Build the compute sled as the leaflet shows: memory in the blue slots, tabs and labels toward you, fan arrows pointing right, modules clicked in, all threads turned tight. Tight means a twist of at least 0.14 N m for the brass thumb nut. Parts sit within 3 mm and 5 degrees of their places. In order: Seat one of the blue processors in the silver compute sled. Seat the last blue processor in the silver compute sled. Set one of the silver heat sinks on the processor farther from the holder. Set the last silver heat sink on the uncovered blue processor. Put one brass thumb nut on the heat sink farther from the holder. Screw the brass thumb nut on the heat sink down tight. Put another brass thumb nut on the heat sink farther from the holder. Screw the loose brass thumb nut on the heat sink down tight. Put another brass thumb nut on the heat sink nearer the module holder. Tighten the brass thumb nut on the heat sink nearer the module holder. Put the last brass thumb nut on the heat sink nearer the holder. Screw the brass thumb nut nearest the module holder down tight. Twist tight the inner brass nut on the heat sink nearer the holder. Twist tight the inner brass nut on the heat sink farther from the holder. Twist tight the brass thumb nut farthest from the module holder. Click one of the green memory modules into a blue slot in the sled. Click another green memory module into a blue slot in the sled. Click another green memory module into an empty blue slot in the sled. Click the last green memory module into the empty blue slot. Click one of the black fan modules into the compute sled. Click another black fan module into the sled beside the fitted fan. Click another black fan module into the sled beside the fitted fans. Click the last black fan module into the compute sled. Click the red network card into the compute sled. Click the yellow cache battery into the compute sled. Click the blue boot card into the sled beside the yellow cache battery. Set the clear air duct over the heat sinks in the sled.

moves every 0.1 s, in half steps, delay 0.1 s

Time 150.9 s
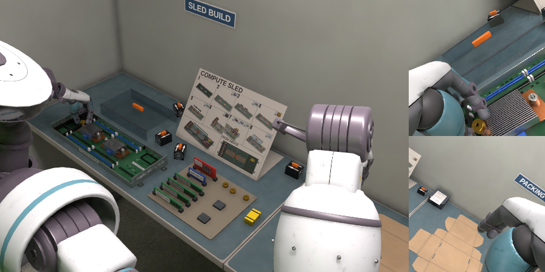C537 R565651402500600499567501574119t521486652i530630654m506630655e527677306 L380768627500600500433500426000t505455653i538427654m509445587e279668546

Lt514506500i488494500
Lt509500499i492501499
Lt504492499i497509499
Lt502487498i500513498
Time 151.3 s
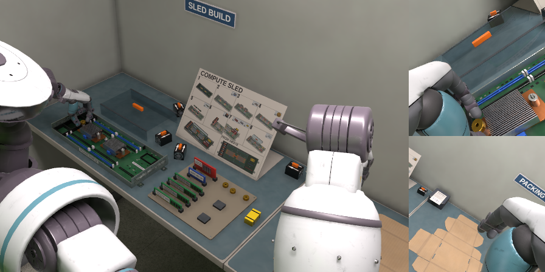C537 R565651402500600499567501574119t521486652i530630654m506630655e527677306 L380768627500600500433500426010t520463653i525419654m509445587e279668546

Lt499488498i501513498
Li503512497
Lt498488497i504513497
Lt498488497i505513496
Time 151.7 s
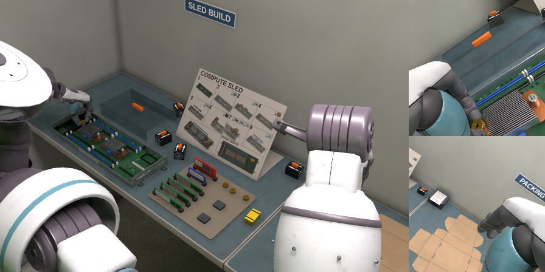C537 R565651402500600499567501574119t521486652i530630654m506630655e527677306 L381768627500600500433500426005t520459653i524423655m509445587e279668546

Lt498487497i504513496
Lt498486497i504513496
Lt499486498i503513497
Lt500485498i502514497
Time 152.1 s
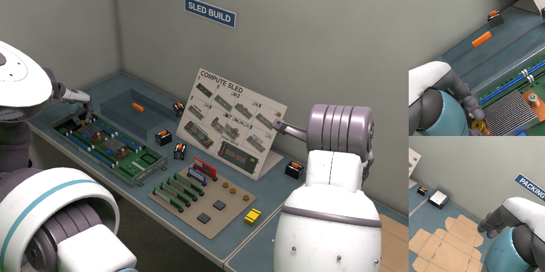C537 R565651402500600499567501574119t521486652i530630654m506630655e527677306 L381768627500600500433500426001t514457653i531425654m509445587e279668546

hold
Lt497497500i503502500
Lt496500500i504499500
Lt496501500i505498500
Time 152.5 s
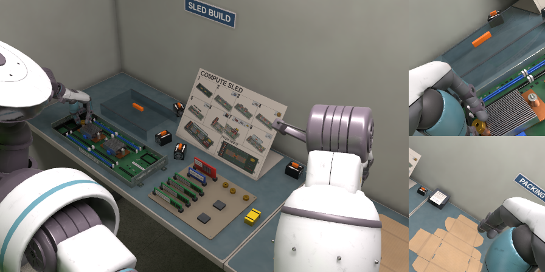C537 R565651402500600499567501574119t521486652i530630654m506630655e527677306 L380768627500600500433500426000t508453653i536430655m509445587e279668545

Lt499504500i501496500
Lt505507500i495492500
Lt512509500i489491500
Lt514508500i487493500
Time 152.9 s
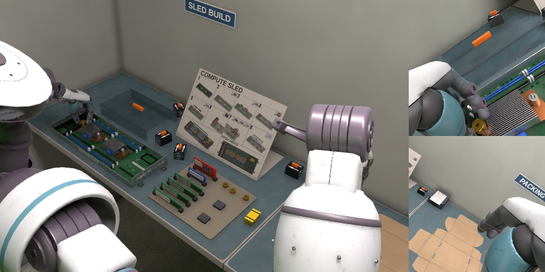C537 R565651402500600499567501574119t521486652i530630654m506630655e527677306 L380768627500600500433500426001t506457653i537426655m509445587e279668546

Lt511503499i491498499
Lt506495499i496505499
Lt503488498i499511498
Lt502487498i501513498
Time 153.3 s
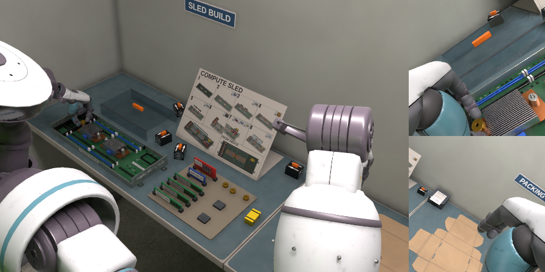C537 R565651402500600499567501574119t521486652i530630654m506630655e527677306 L380768627500600500433500426006t521460652i525422654m509445587e279668546

Lt499489497
Lt498489497i503512497
Lt497488497i503512496
Lt497488497i505513496
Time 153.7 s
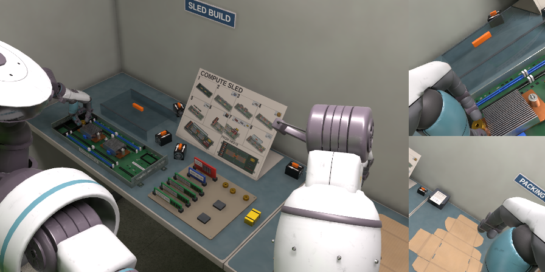C537 R565651402500600499567501574119t521486652i530630654m506630655e527677306 L381768627500600500433500426004t520459653i525424655m509445587e279668546

Lt497487497i505513496
Lt497485498i504513497
Lt499485498i503514497
Lt500485498
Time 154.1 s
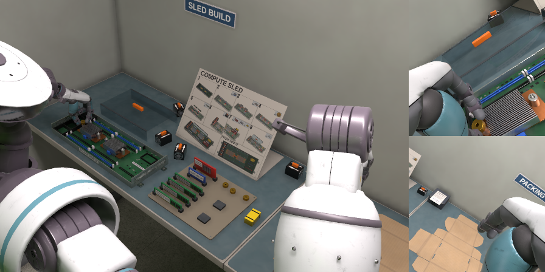C537 R565651402500600499567501574119t521486652i530630654m506630655e527677306 L380768627500600500433500426001t513457653i532426655m509445587e279668545

Li499513496
Lt497499500i503500500
Lt495501500i505497500
Lt497502500i504496500
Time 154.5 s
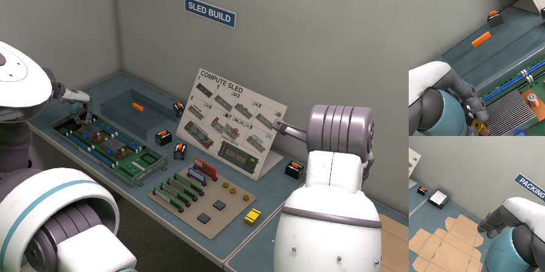C537 R565651402500600499567501574119t521486652i530630654m506630655e527677306 L381768627500600500433500426000t508453653i536431654m509445587e279668545

Lt502505500i498493500
Lt509508500i491491500
Lt514509499i487492500
Lt513505499i489496500
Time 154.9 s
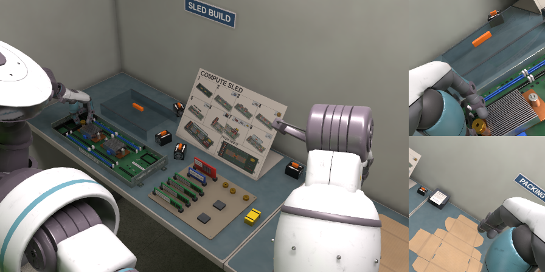C537 R565651402500600499567501574119t521486652i530630654m506630655e527677306 L380768627500600500433500426006t511460653i533422654m509445587e279668546

Lt508498499i494503499
Lt504491499i498509499
Lt502487498i500513498
Lt499488497i501513497
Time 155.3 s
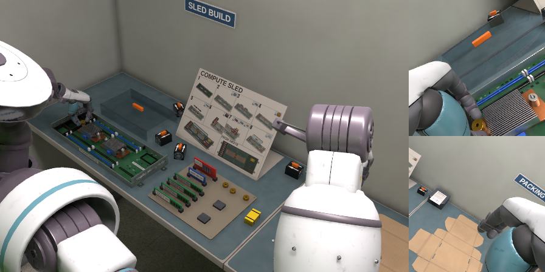C537 R565651402500600499567501574119t521486652i530630654m506630655e527677306 L381768627500600500433500426006t521460652i525422654m509445587e279668546

Li502512497
Lt498488497i504512496
Lt497487497i504513496
Lt497487497i505513496
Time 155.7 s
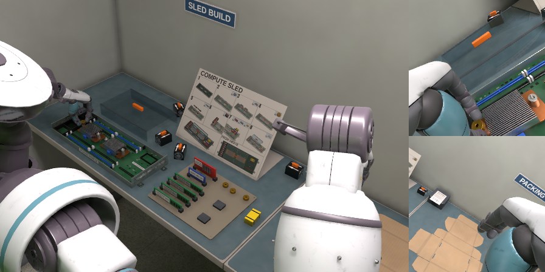C537 R565651402500600499567501574119t521486652i530630654m506630655e527677306 L381768627500600500433500426005t520459653i525423655m509445587e279668546

Lt497486498i504514497
Lt499485498i504514497
Lt500485498i502514497
hold
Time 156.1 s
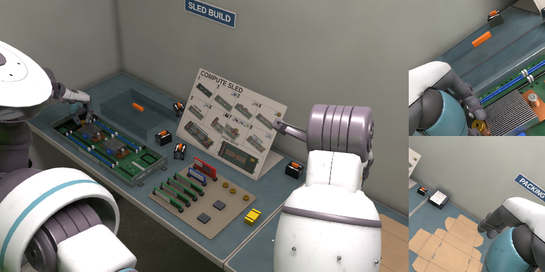C537 R565651402500600499567501574119t521486652i530630654m506630655e527677306 L380768627500600500433500426000t511455653i534428655m509445587e279668545

Lt497498500i502501500
Lt496501500i504498500
Lt496502500i504497500
Lt500504500i501495500
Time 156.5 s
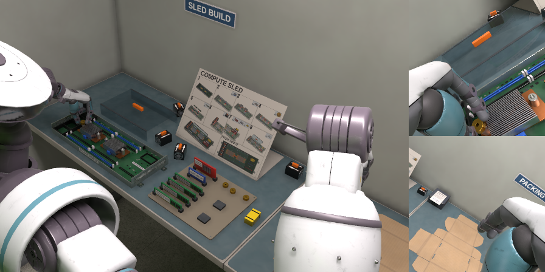C537 R565651402500600499567501574119t521486652i530630654m506630655e527677306 L380768627500600500433500426000t506453653i537429655m509445587e279668545

L500502500t506508500i494492500
Lt513509500i488491500
Lt514507500i487493500
Lt510501500i491499500
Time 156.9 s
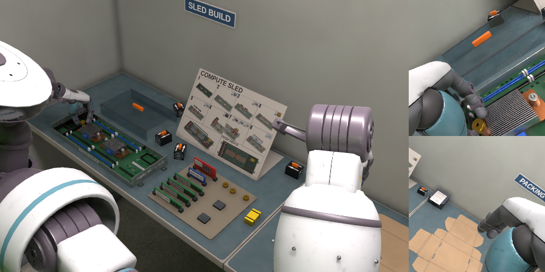C537 R565651402500600499567501574119t521486652i530630654m506630655e527677306 L380768627500600500433500426006t511460653i533422654m509445587e279668546

Lt505494499i496507499
Lt503488498i500513498
Lt499488497i501513497
Li502512497
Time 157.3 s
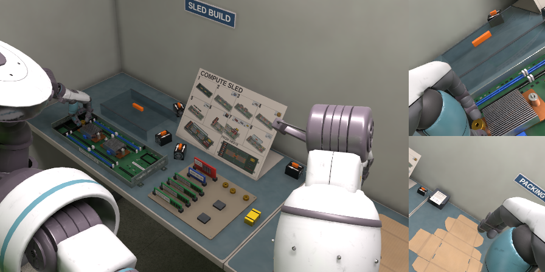C537 R565651402500600499567501574119t521486652i530630654m506630655e527677306 L380768627500600500433500426005t521459653i524423654m509445587e279668546

Lt498489497i503512497
Lt498488497i505512496
Lt497487497i505513496
Lt497486497i505513496
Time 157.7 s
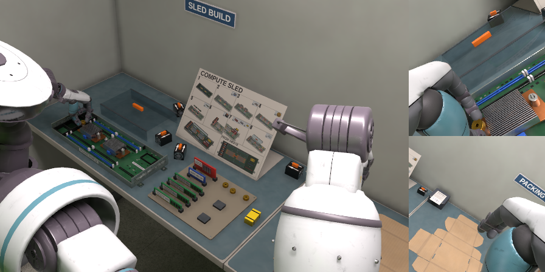C537 R565651402500600499567501574119t521486652i530630654m506630655e527677306 L381768627500600500433500426004t519459653i526424655m509445587e279668546

Lt498485498i504514497
Lt499485498
Lt499486498i501515496
Lt494497499i503505499
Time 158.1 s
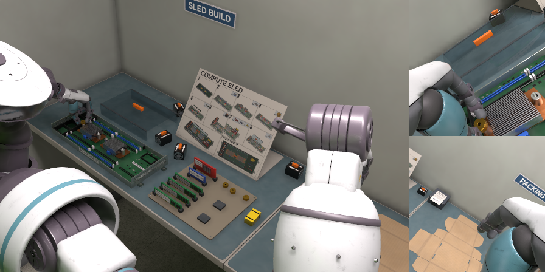C537 R565651402500600499567501574119t521486652i530630654m506630655e527677306 L380768628500600500434500425000t513455653i533425656m509445587e279668545

Lt494500499i505504499
Lt494505500i506502499
L507500488t497505500i504500499
Lt503507500i498496499
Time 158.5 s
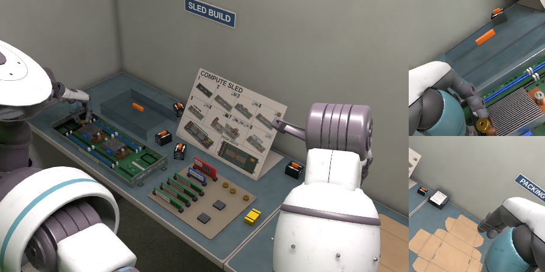C537 R565651403500600499567501574119t521486652i530630654m506630655e527677306 L379768629499600501434500425000t506453652i537426655m509445587e279668545

Lt510509500i491494499
Lt514508500i487494500
Lt512504500i490497500
Lt507497499i495504499
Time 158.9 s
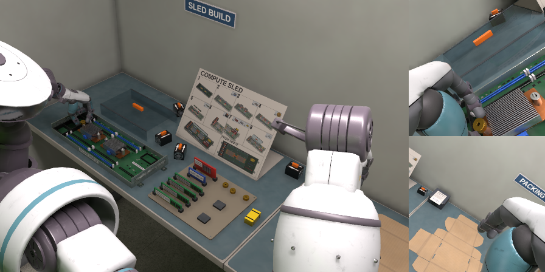C537 R565651402500600499567501574119t521486652i530630654m506630655e527677306 L380768627500600500434500425008t514462653i529421654m509445587e279668546

Lt503490498i499511498
Lt502487498i501513498
Lt499488498i502512498
Lt498488497
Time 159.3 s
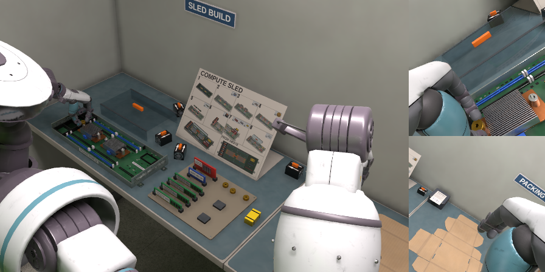C537 R565651402500600499567501574119t521486652i530630654m506630655e527677306 L381768627500600500433500426005t521460652i524424654m509445587e279668546

Lt497488497i503512496
L497502501t497487497i504512496
Lt497486497i505513496
Lt497485497i505513496
